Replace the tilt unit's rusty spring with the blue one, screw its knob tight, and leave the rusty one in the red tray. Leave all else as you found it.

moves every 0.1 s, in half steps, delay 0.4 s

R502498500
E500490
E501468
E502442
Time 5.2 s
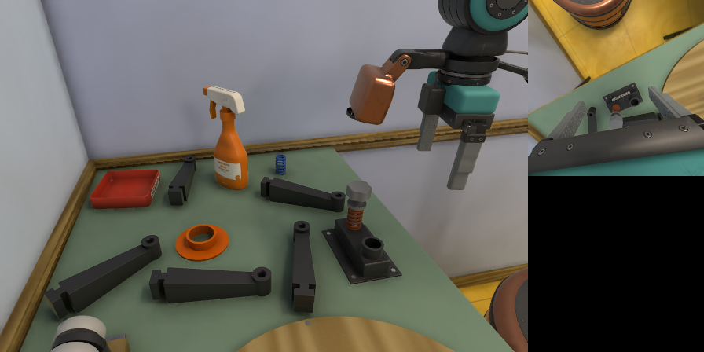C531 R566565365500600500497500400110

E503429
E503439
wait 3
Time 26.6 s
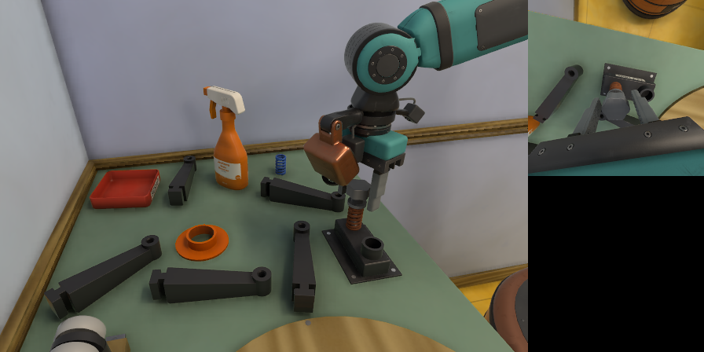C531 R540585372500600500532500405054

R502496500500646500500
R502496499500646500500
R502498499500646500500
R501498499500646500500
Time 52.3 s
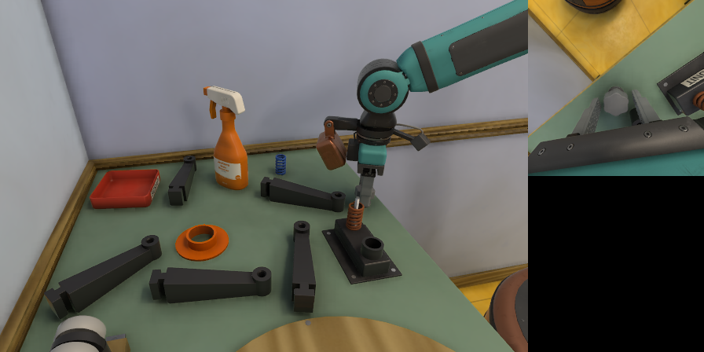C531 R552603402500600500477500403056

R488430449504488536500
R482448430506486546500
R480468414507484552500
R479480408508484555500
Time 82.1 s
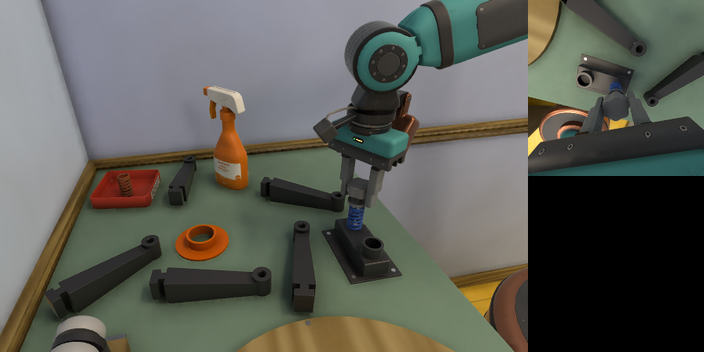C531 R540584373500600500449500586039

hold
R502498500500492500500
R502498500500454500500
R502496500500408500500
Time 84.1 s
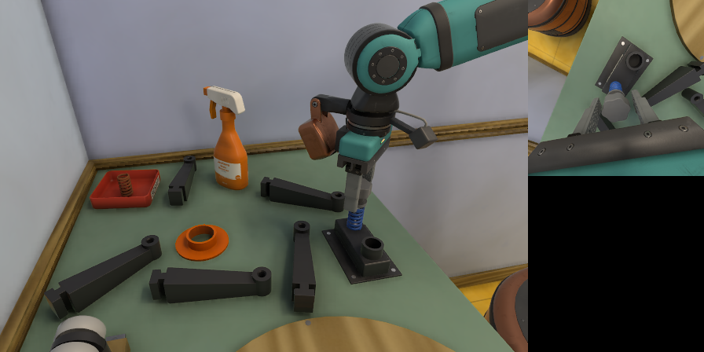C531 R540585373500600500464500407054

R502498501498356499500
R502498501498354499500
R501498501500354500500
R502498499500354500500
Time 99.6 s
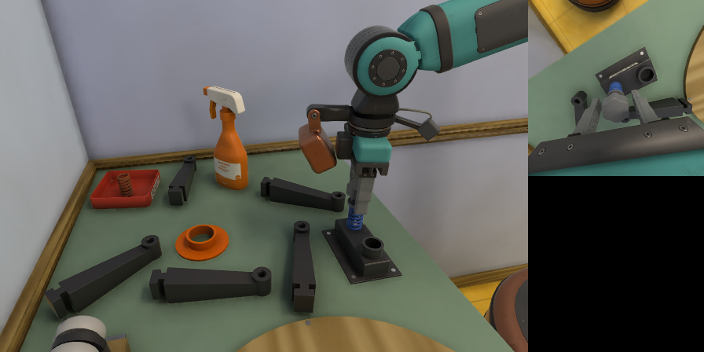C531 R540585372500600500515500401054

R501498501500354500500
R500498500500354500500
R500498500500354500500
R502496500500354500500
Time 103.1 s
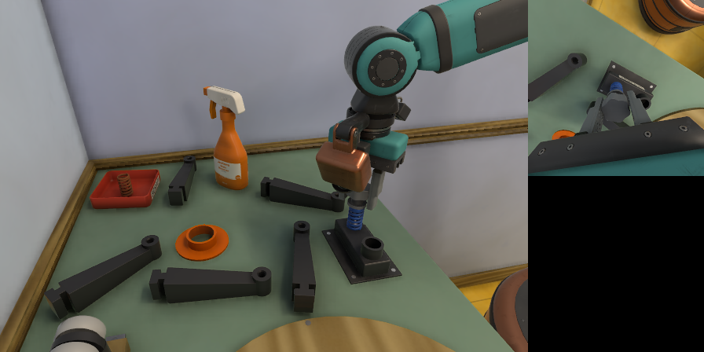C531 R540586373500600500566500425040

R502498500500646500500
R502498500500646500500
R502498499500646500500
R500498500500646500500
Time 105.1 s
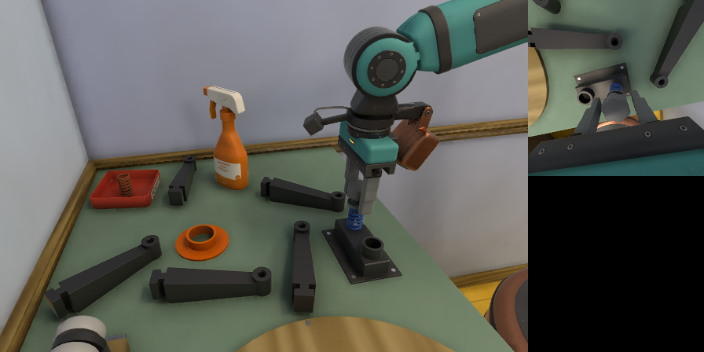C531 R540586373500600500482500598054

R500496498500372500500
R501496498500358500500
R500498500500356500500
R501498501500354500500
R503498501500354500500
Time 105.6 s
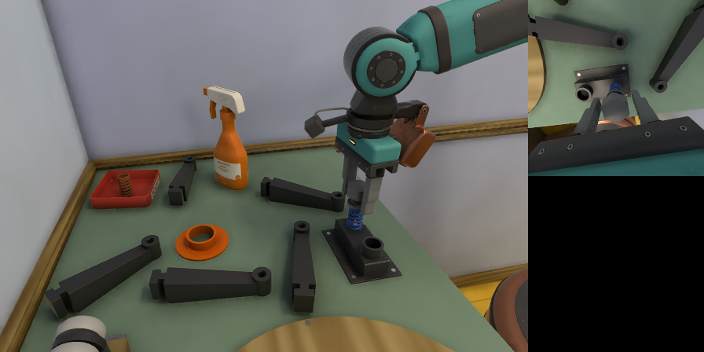C531 R540586373500600500454500589054

R502498499501354502500
R502498500500354502500
R502498500500354502500
R502498501500354500500
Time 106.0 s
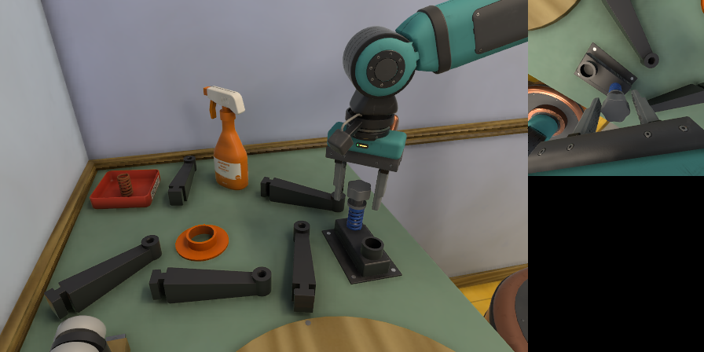C531 R540586373501600500403501526054

R502498501500354500500
R503498500500354500500
R502496499500354500500
R502496499500354500500
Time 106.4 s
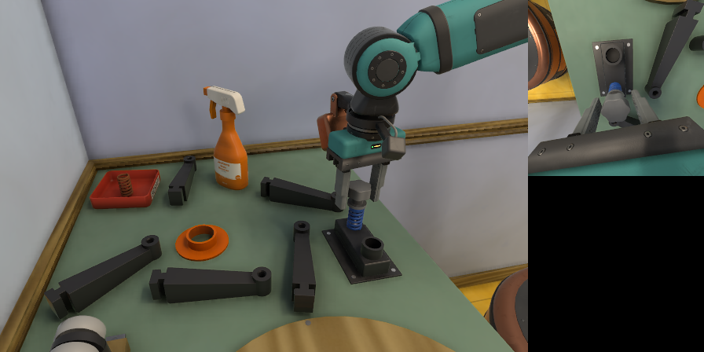C531 R540586373500600500416500446054

R502496499500354500500
R502498500498354500500
R502498500498354500500
R502498501498354499500
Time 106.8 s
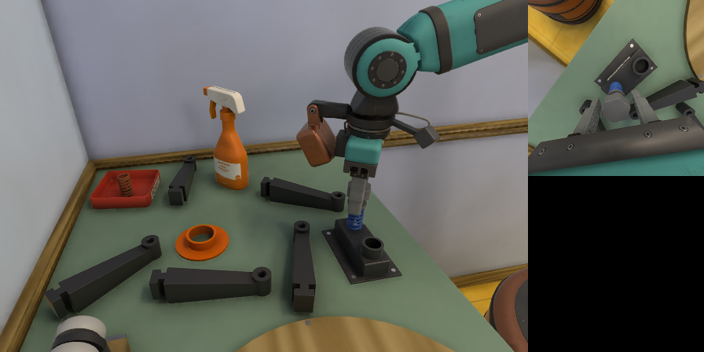C531 R540586372500600500494500400054

R502498501500354500500
R501498501500356500500
R502498499500356500500
R502498499500354500500
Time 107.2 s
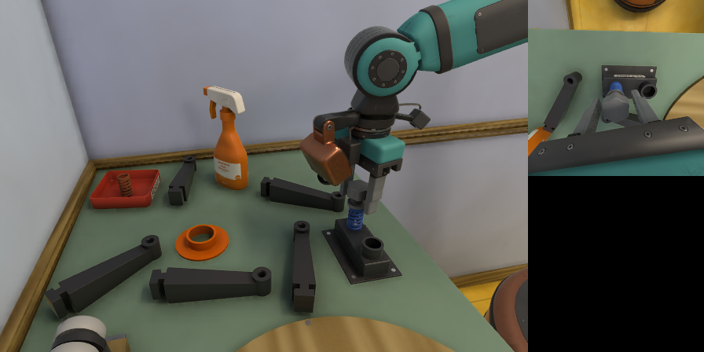C531 R540586372500600500570500429054

R502498500500354500500
R502498500500354500500
R502498500500354500500
R500498500500354500500
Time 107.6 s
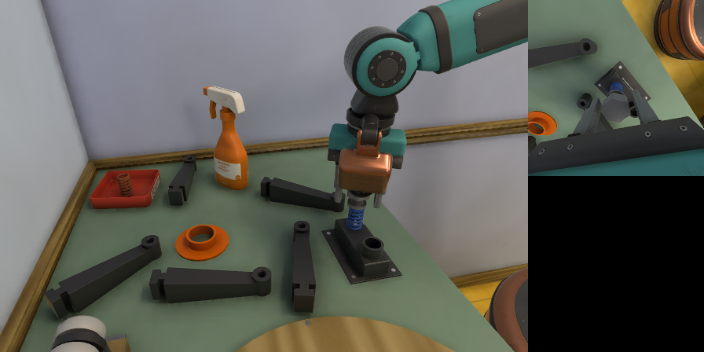C531 R540586372500600500600500504054

R500498500500362500500
R500498500500400500500
hold
hold
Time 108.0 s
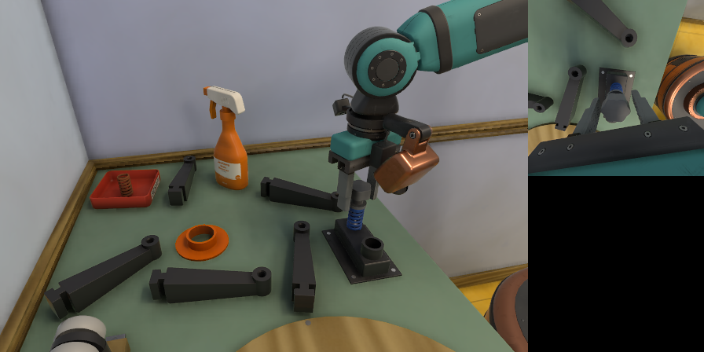C531 R540586373500600500572500570054

R502496499500498500460
R502496499500500500460
R502496500500500500460
R502496499500500500490
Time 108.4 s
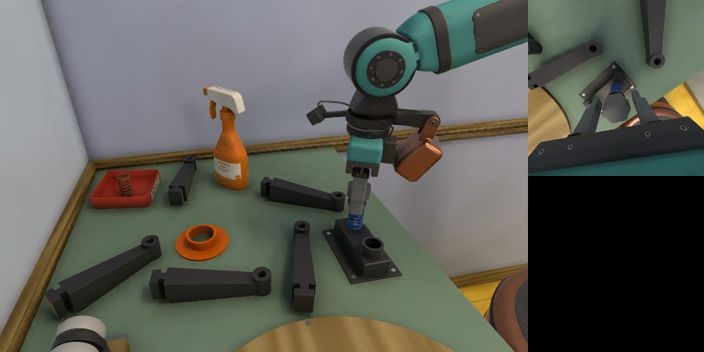C531 R540586373500600500525500597054

R502496500500500500490
R502496500500500500490
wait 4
R502496500500546500500
R502498500500594500500
R502498499500632500500
R502498499500644500500
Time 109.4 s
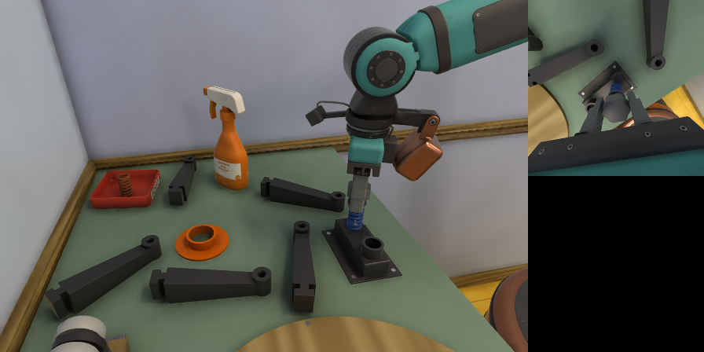C531 R540586373500600500525500597040

R503498500500644500500
R503498500500646500500
R503498499500646500500
R503498499500646500500
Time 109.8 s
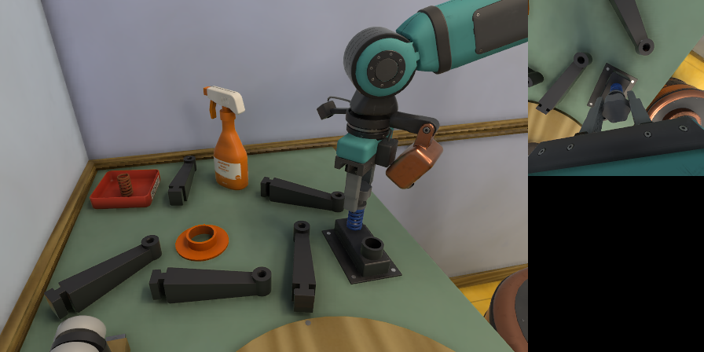C531 R540586373500600500582500557040

R502498498500646500500
R502498498500646500500
R502498499500646500500
R502498499500646500500
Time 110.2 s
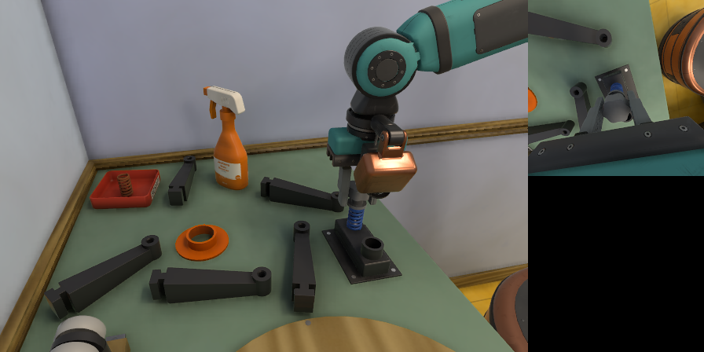C531 R540586373500600500599500488040

R500498500500646500500
R500498500500646500500
R500498500500646500500
R500498500500646500500
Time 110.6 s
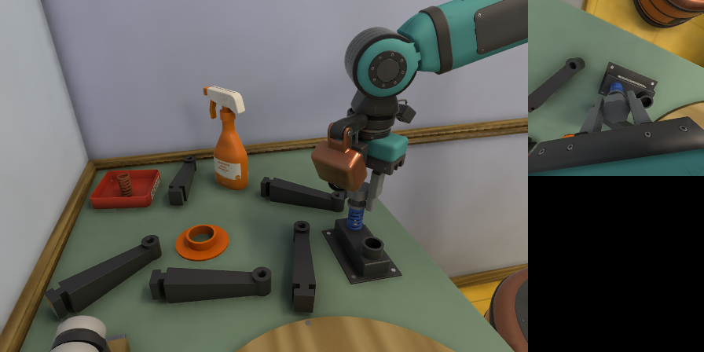C531 R540586373500600500549500413040

R500498500500646500500
R500498500500646500500
R500498500500646500500
R500498500500646500500
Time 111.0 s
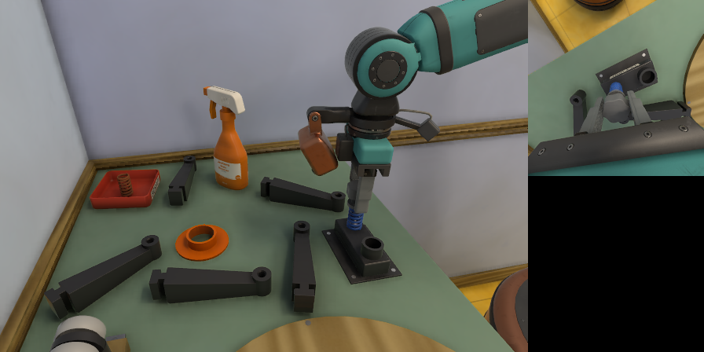C531 R540586372500600500478500402040

R500498500500646500500
R502498501500646500500
R501498503500646500500
R502498502500646500500
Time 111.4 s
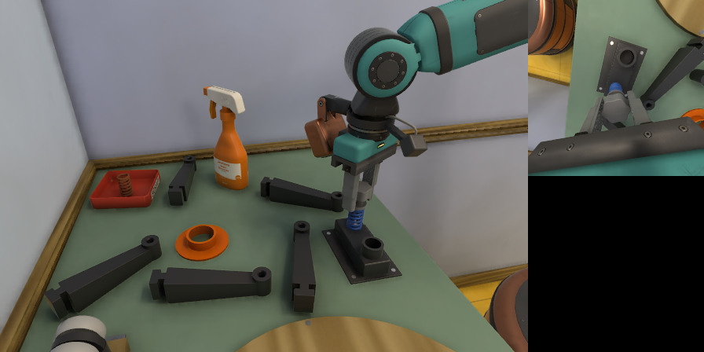C531 R540586372500600500408500460040

R502498502500646500500
R503498501500646500500
R503498501500646500500
R501498501500638500500
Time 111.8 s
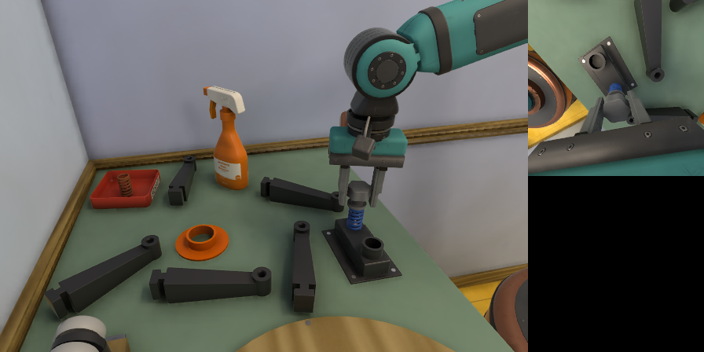C531 R540586372500600500409500541040

R502498501500600500500
R502498501500474500500
R502498501500438500490
R502498501500432500490
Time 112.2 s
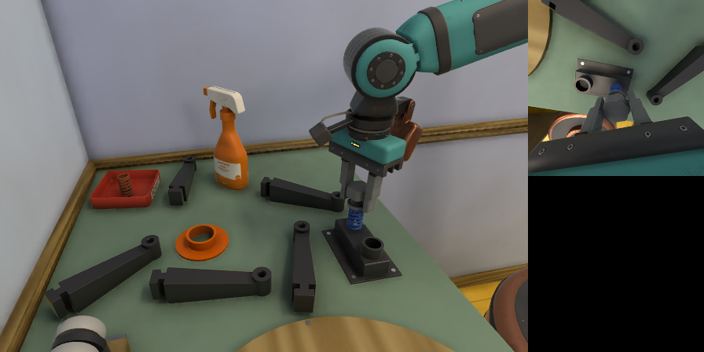C531 R540586372500600500458500591041

R502498501500468500490
hold
R503498499500500500515
hold
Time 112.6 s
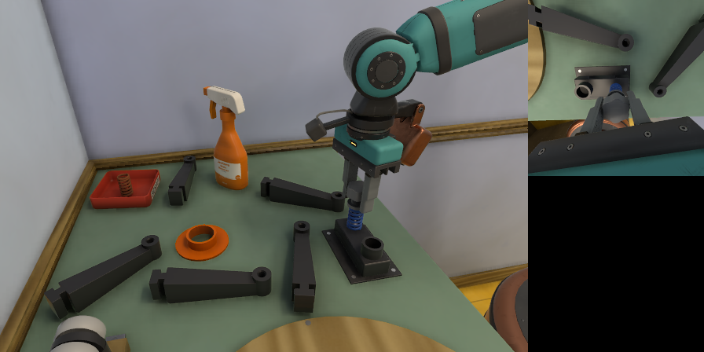C531 R540586372500600500451500587039

hold
hold
R500496500500490500500
R500496500500462500500
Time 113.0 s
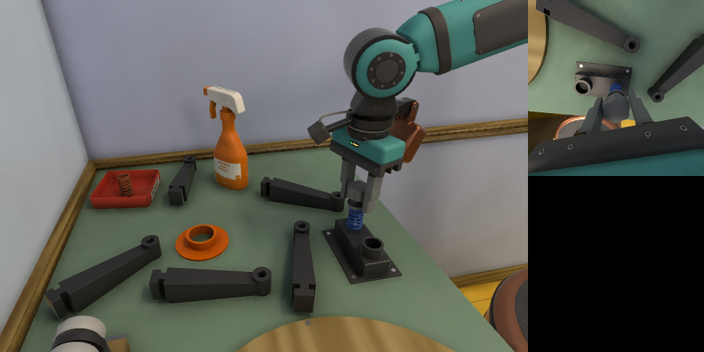C531 R540586372500600500448500585054

R500498500500434500500
R502498501500412500500
R503498500500414500500
R503498500500440500500
hold
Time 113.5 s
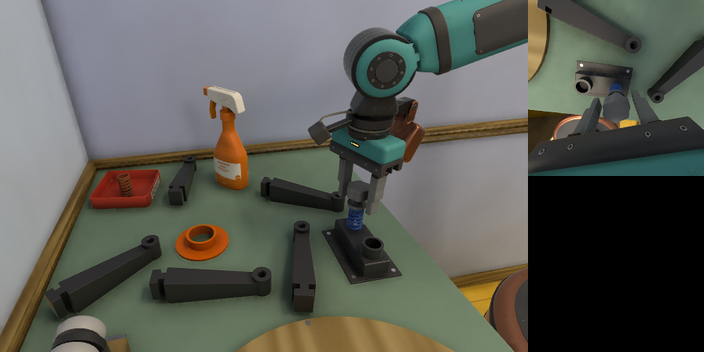C531 R540586372500600500439500579054

hold
R502498499500498500460
R502496499500500500460
R502496499500500500460
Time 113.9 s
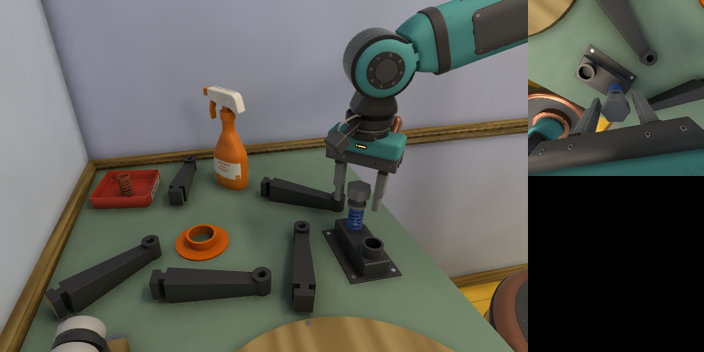C531 R540586372501600500411500546054

R500496500500500500490
R500496500500500500490
R500496500500500500490
hold
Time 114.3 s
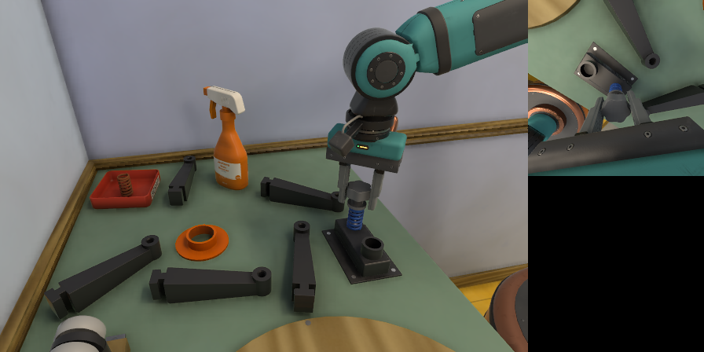C531 R540586372501600500410500544039

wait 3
R502496499500514500500
R502496499500530500500
R502496499500542500500
R500496500500544500500
R500496500500544500500
R501496502500544500500
R501496502500534500500
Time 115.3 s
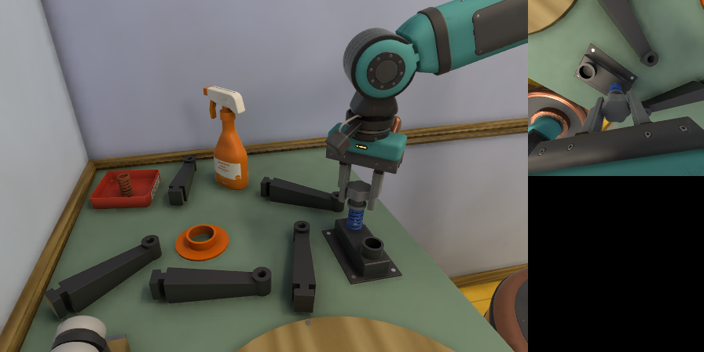C531 R540586372501600500417500555039

hold
hold
hold
hold
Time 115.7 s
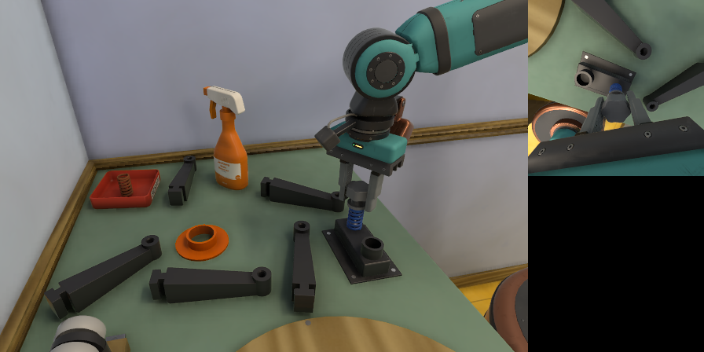C531 R540586372501600500430500572039

R501498499500520500500
R501498499500530500500
R501498499500532500500
hold
hold
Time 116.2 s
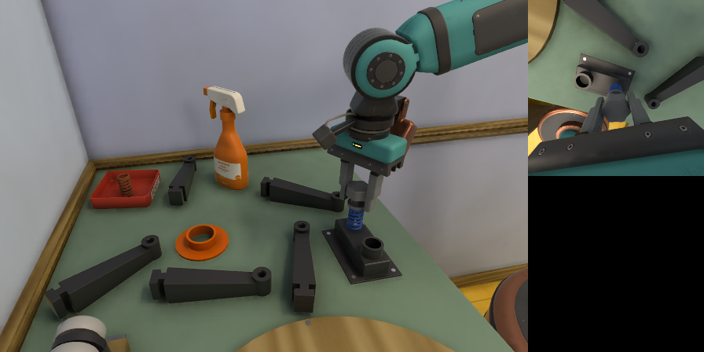C531 R540586372501600500433500574039

hold
hold
R502498501499504502514
hold
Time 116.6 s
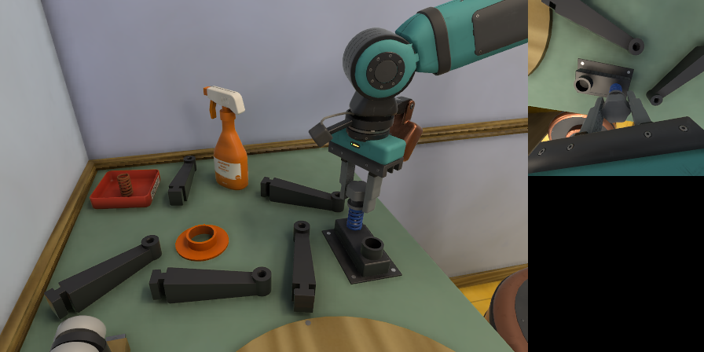C531 R540586372501600500442500581040

hold
R503496500500504500500
R503496500500480500500
R503496500500440500500
R502498501500424500500
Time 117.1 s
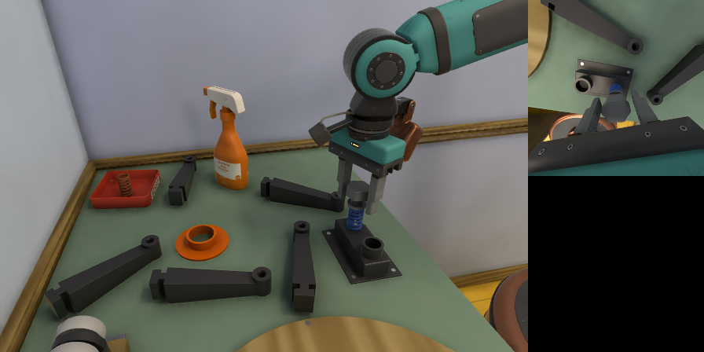C531 R540586373500600500443500582054

R500498500500442500500
hold
R502498499
R503498500500498500460
